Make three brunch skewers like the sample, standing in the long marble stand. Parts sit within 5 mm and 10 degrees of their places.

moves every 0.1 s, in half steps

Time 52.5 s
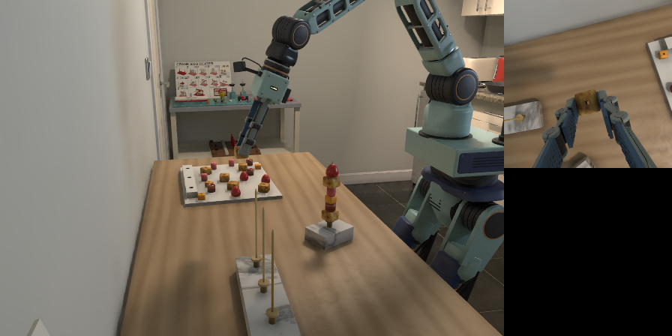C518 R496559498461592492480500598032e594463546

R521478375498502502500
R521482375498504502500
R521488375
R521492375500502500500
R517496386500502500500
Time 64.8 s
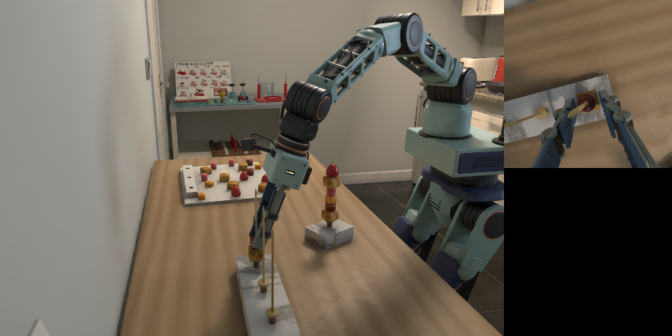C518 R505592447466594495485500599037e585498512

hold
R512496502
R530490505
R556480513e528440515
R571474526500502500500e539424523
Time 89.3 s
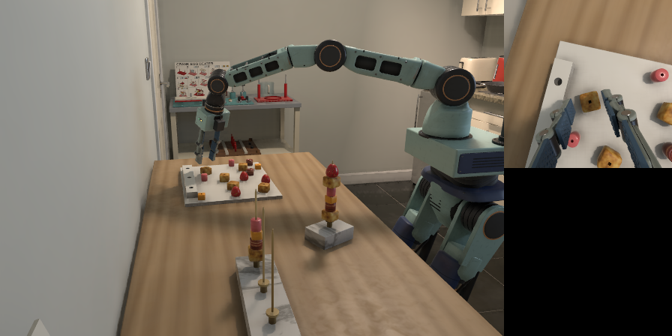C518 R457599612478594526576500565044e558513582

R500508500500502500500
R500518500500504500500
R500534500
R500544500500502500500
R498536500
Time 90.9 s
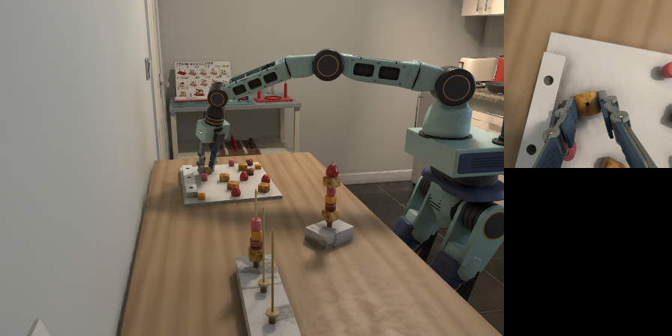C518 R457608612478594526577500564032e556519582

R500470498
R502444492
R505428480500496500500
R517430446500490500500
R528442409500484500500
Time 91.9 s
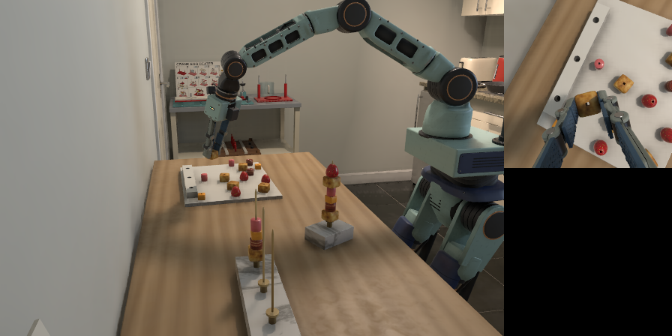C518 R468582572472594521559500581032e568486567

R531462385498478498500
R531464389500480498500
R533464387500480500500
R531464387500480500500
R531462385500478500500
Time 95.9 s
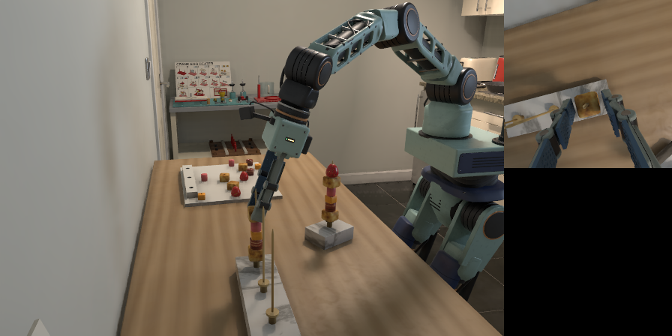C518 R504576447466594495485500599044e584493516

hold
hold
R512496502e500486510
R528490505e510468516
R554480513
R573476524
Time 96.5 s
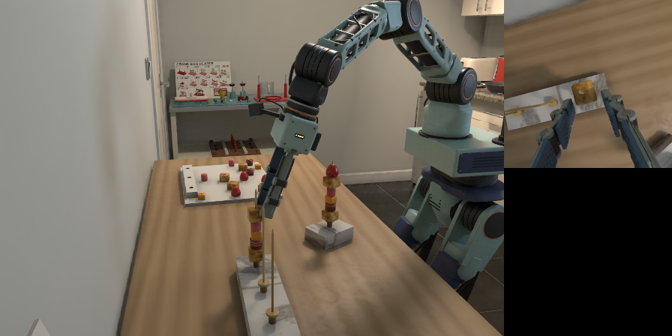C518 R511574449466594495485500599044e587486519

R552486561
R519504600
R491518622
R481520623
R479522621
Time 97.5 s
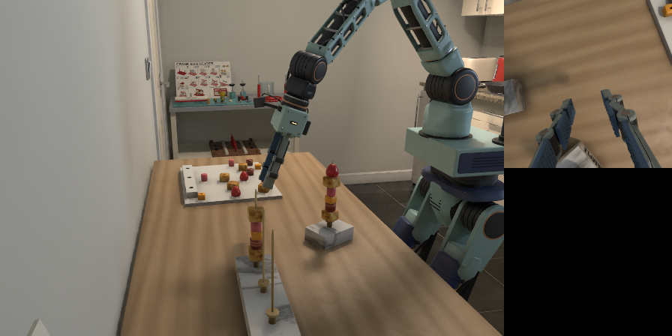C518 R509581507466594495485500599044e591463551

R477524625
R477522619
R477522621
R477522621
R477522621500500500500
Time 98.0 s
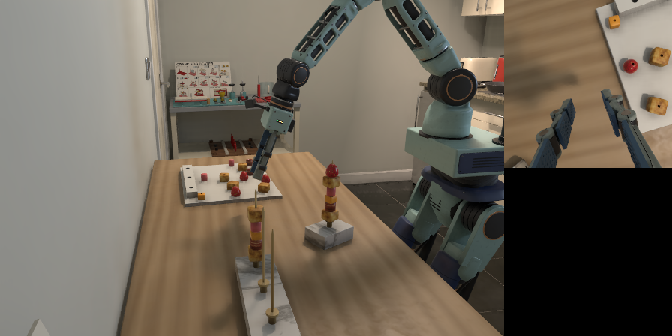C518 R502587541466594495485500599044e588464568

R475522619
R475522621
R477522621
R477522621
R477522619
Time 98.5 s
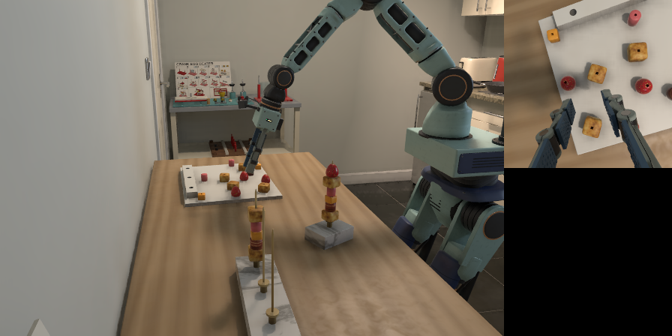C518 R496593574466594495485500599044e585469589

R479520609e494534576
R480518593
R488512562
R493506538
R496502518
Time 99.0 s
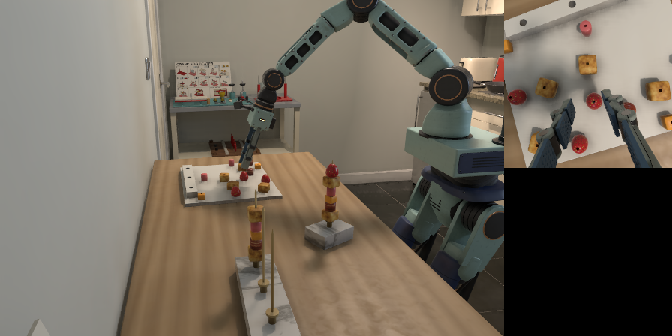C518 R492597595466594495485500599044e584476603

hold
hold
hold
R500510500
R500522500
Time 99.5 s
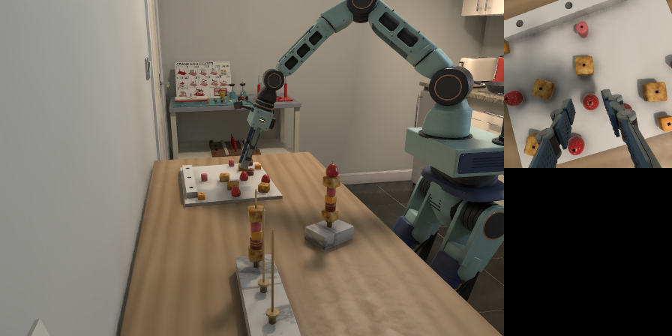C518 R492598596466594495485500599044e584477603

R500536500
R500544500
R500538500
R502528500
R500512500
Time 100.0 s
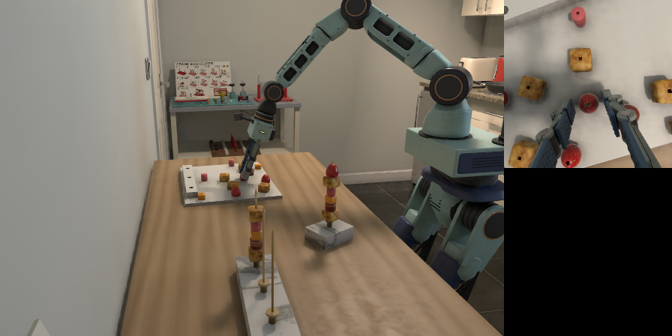C518 R492608596466594495485500599044e580482604

hold
hold
R500500500500500500484
hold
hold
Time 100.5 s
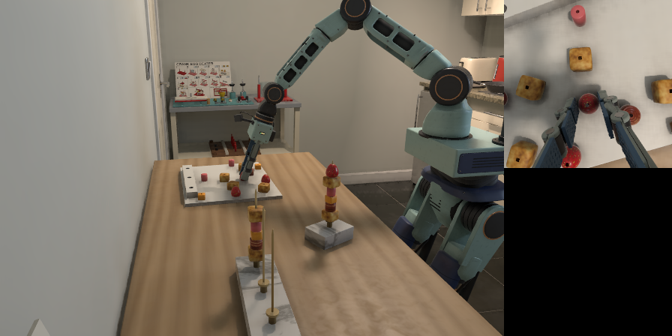C518 R492608596466594495485500599030e579482604

hold
R500500500500500500497
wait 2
R500486500
R500468498
R502442490
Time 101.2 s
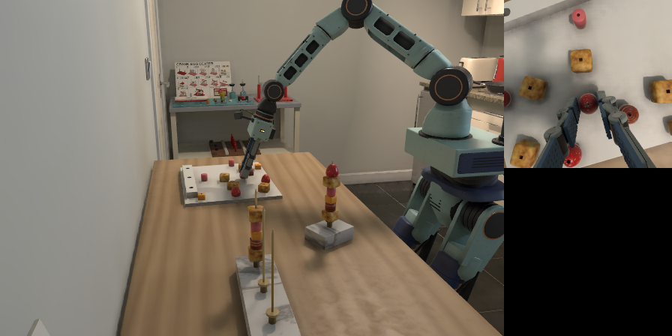C518 R492605596466594495485500599029e581480603

R503422476
R506426440
R507442402
R507452384
R511456382
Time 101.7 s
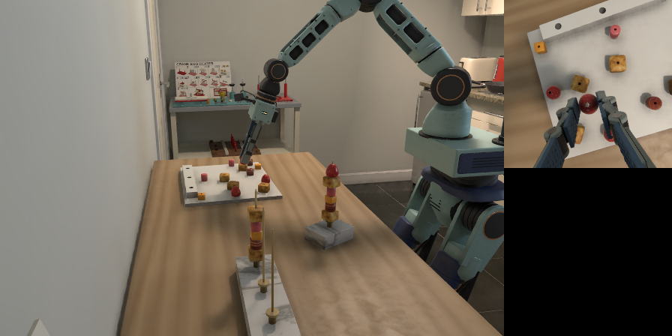C518 R493587577466594495485500599028e587468591

R511458384
R509458380e511480442
R509458382
R509456382
R509456380
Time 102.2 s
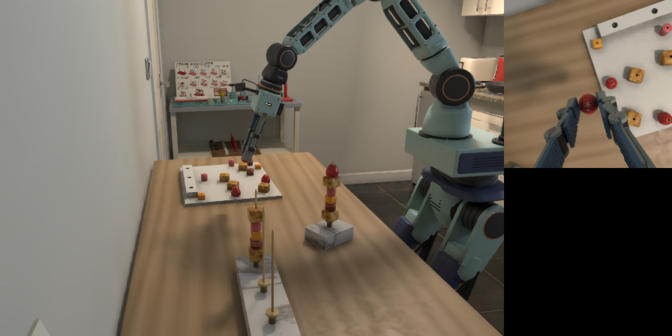C518 R496576544466594495485500599028e590463573

R511458382
R509458384
R509456380
R511458378
R511462378
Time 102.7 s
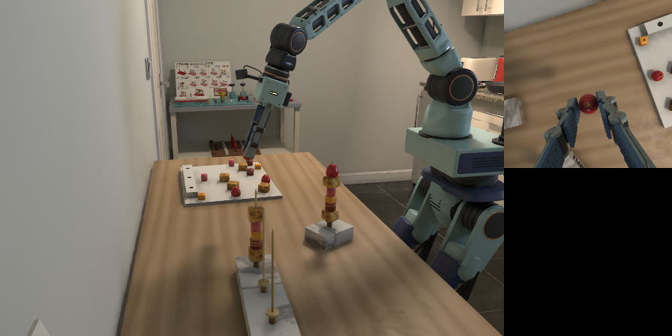C518 R499564511466594495485500599028e591463558

R509466380
R509470378e485526444
R509474376
R509480374
R511484372
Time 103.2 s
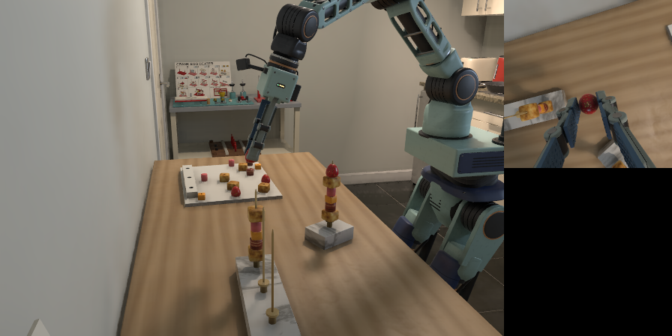C518 R502556478466594495485500599028e587471541

R511488374
R509494388
R506498404
R502498432
R501498458
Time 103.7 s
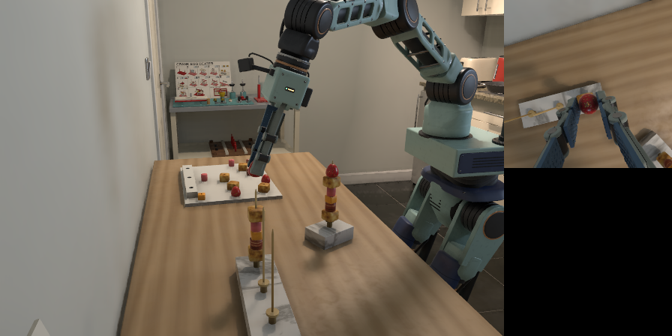C518 R504554449467594495485500599028e585488520

R500498482
R500500496
hold
hold
hold
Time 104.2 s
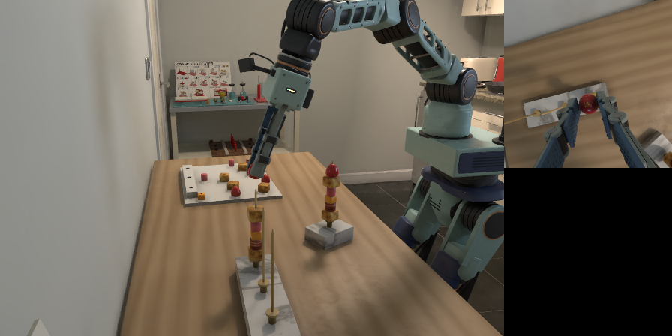C518 R504554447466594495485500599028e585490518

hold
R500512500
R500524500
R498532500
R500532500
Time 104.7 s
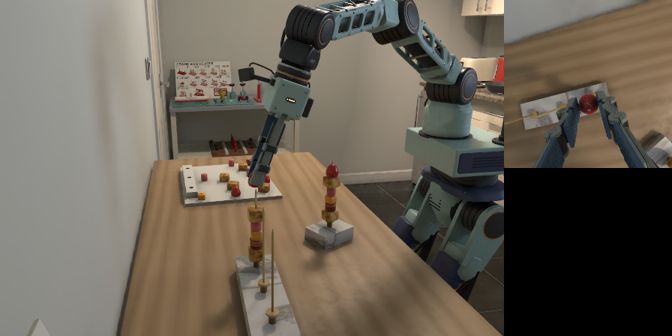C518 R504559447466594495485500599028e584490518

R500542500
R500548500
R500544500
R500530500500500500513
R502516502
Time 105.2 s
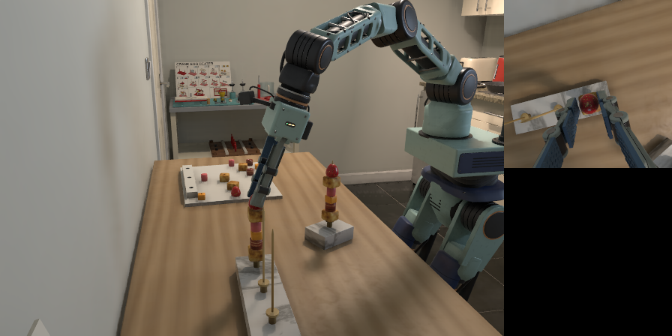C518 R504570447466594495485500599035e583492518

hold
R500498500
hold
hold
R500488500
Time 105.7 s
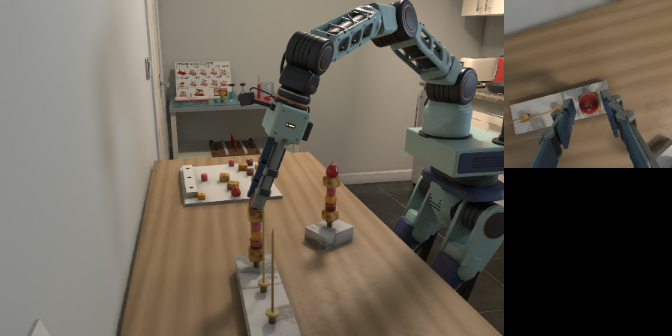C518 R504569447466594495485500599042e583492518

R500472504
R499452522
R497444546500502500503e503454542
R494464580
R491498608500504500500
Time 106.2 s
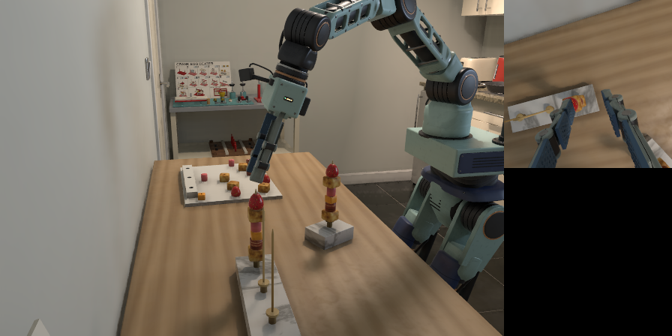C518 R503560460466594495486500599045e584482527

R489520622500504502500
R491526620500504502500
R493528620500504500500
R491528622500506500500
R491530622
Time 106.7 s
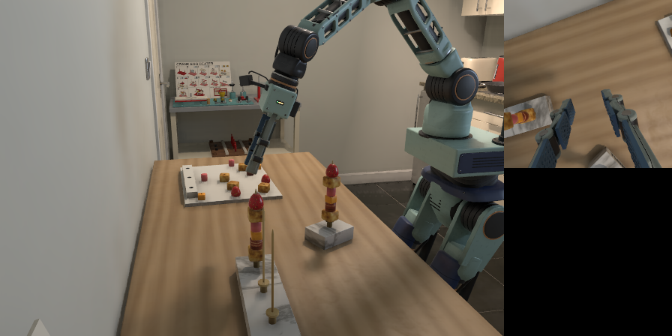C518 R501567494463593496491501600045e589467546

R491530618502504500500
R491530620502504500500e503484556
R491528618500504500500e501486556
R491528622500506500500e501488554
R491530622500506500500
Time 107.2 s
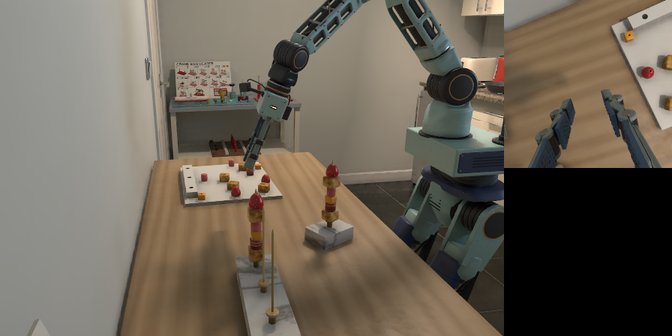C518 R498575526463593498495500600045e590462561

R491528616500504500500
R491528620502504502500
R491528620500504502500
R491530620500504500500
R491530620500506500500
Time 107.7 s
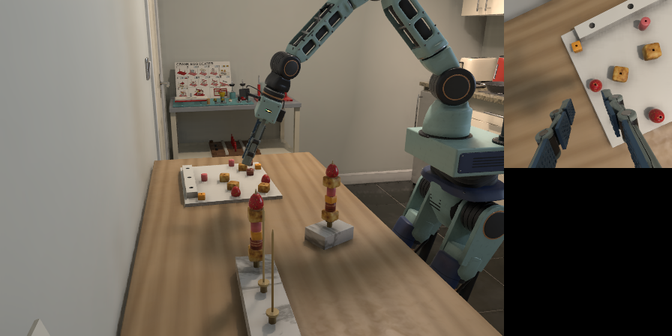C518 R496583559462592499498500600045e589463575

R491528616
R491528620502504502500
R489528622502504502500
R489530618500506502500e496526572
R491530620500506502500
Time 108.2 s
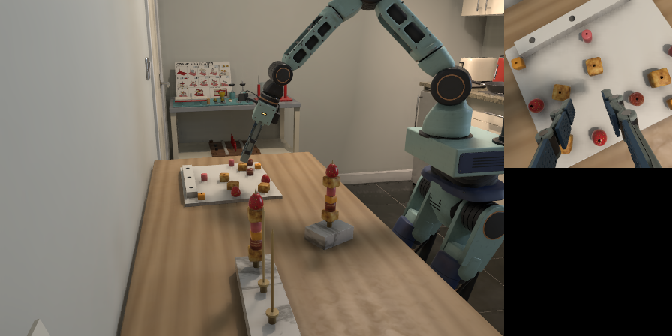C518 R493591592461592501503500600045e587468593

R491528618500504502500
R491526616500504502500
R493524604500504502500
R494522588
R496516564502502502500
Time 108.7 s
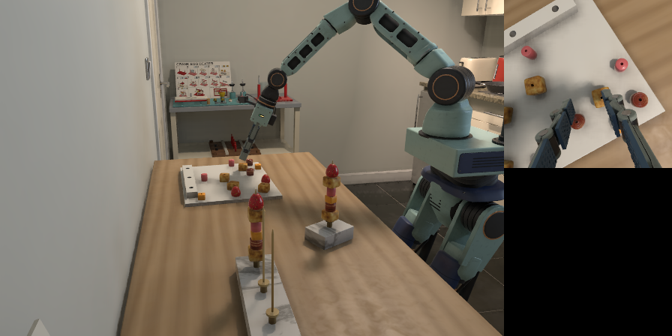C518 R491598620460592502505500600045e588478611

R495508538
R496502516
R500502504500502500500
hold
hold
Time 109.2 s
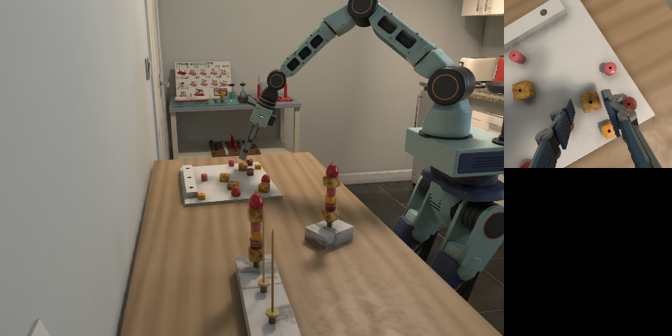C518 R491599623459591503507500600045e588480614

R498508500
R498518500500498500500
R500534500
R500542502
R500538500
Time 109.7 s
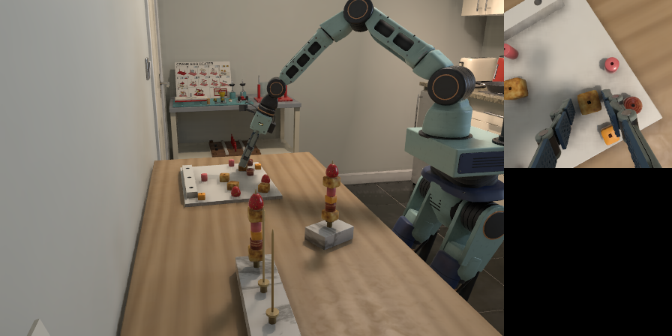C518 R491606624459591502506500600045e585483615

R500524502
R502512500
hold
hold
R500498500500500500484
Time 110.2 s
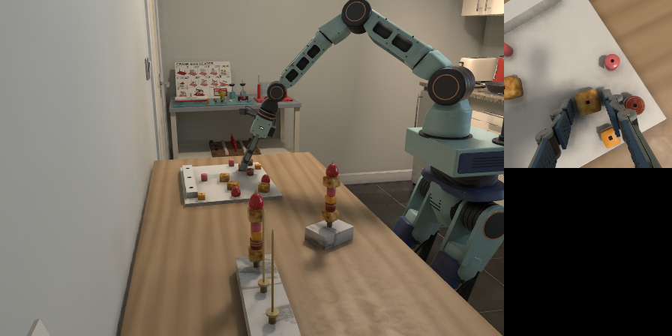C518 R491608624459591502506500600045e584485615

hold
hold
hold
hold
hold
R498488500500500500496
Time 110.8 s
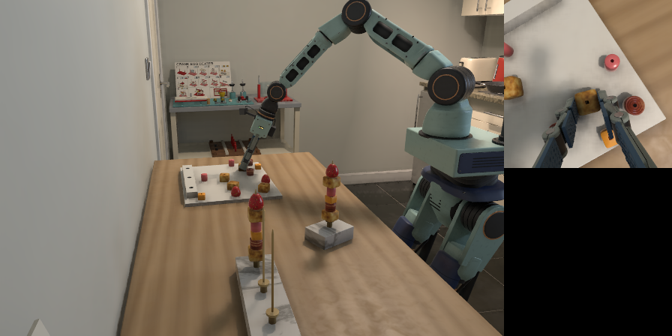C518 R491608624459591502506500600032e584485615

R500472500
R502448494500498500500
R504430482
R505426452500496500500
R506430418500492500500
